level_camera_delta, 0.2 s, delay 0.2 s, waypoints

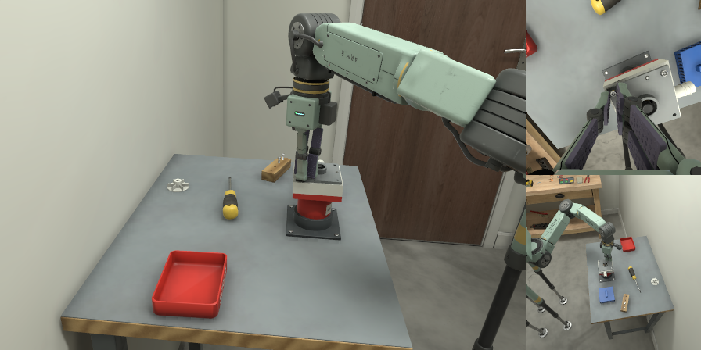R 91 333 732, 1 100 -1, 47 0 88, 8. Base. Camera 473, 2 43 90, 100 -4 0

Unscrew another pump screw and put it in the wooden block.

R499499506500388502498 B500500500
